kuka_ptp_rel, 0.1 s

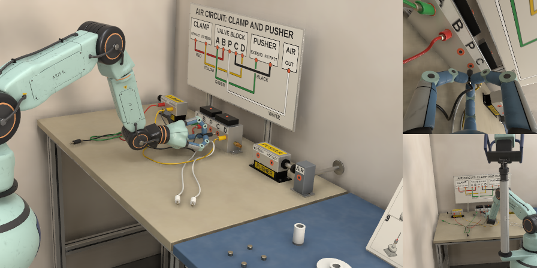R joints -23 60 91 30 -64 48, 704 194 53, 99 -7 -14, 0 -88 47, 8, tips 0 -12 132, 9 5 131, -11 7 133. Torso joints 278. Base. Camera -275 -1205 671, 53 78 -34, 83 -55 4

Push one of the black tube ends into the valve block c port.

GRIP(0.0)
SET_thumb({thumb_x 0.0, thumb_y -1.7, thumb_z 1.4})
SET_middle({middle_x -1.0, middle_y 1.0, middle_z 1.0})
